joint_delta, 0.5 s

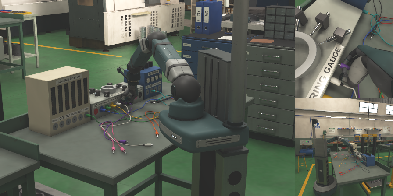R joints 91 60 65 37 70, 84 -698 30, 57 -6 -82, -76 -42 -49, 0, tips 13 36 105, 18 56 109, 6 46 62. Torso joints 665. Base. Camera 834 1563 767, -35 -89 -28, -93 37 0

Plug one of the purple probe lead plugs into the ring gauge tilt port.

R490507492481541499t505520487i505477481m500500500 B500500499
